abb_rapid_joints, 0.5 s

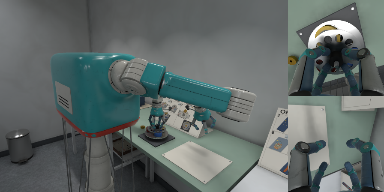R joints 48 65 -61 116 -130 71 -67, 479 -297 137, 43 -1 -90, 59 -75 29, 59, tips 0 -36 123, 37 0 123, 0 36 123, -36 0 123. L joints 59 9 -67 82 -123 92 7, 389 -27 75, 0 -1 -100, 32 -95 1, 36, tips 0 25 123, 25 0 123, 0 -25 123, -25 0 123. Torso joints 577. Base. Camera -322 -720 532, 64 73 -26, 75 -66 0
T_ROB_R: MoveAbsJ [48.4,64.6,-60.8,115.5,-130.3,71.4,-66.8], vmax, fine, tool0;
T_ROB_R: g_MoveTo 59.2;
T_ROB_R: Set_thumb [0.0,-36.3,122.9];
T_ROB_R: Set_index [37.2,0.0,123.5];
T_ROB_R: Set_middle [0.0,36.4,123.4];
T_ROB_R: Set_ring [-36.5,0.0,122.9];
T_ROB_L: MoveAbsJ [59.5,8.7,-66.5,82.3,-122.8,92.3,7.4], vmax, fine, tool0;
T_ROB_L: g_MoveTo 35.9;
T_ROB_L: Set_thumb [0.0,24.7,122.7];
T_ROB_L: Set_index [24.6,0.0,122.9];
T_ROB_L: Set_middle [0.0,-24.6,123.0];
T_ROB_L: Set_ring [-25.3,0.0,122.9];
Set_torso [576.6];
Set_base [0.0,0.0,0.0];

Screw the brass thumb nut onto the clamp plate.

T_ROB_R: MoveAbsJ [48.5,64.6,-60.8,115.6,-130.3,71.5,-66.7], vmax, fine, tool0;
T_ROB_R: g_MoveTo 59.4;
T_ROB_R: Set_index [37.1,0.0,123.5];
T_ROB_R: Set_middle [0.0,36.2,123.4];
T_ROB_R: Set_ring [-36.1,0.0,122.8];
T_ROB_L: MoveAbsJ [58.8,13.7,-64.0,92.3,-124.2,93.8,14.9], vmax, fine, tool0;
T_ROB_L: g_MoveTo 43.2;
T_ROB_L: Set_thumb [0.0,28.7,122.7];
T_ROB_L: Set_index [28.7,0.0,122.9];
T_ROB_L: Set_middle [0.0,-27.9,123.0];
T_ROB_L: Set_ring [-28.3,0.0,122.9];
Set_base [0.1,0.0,0.0];
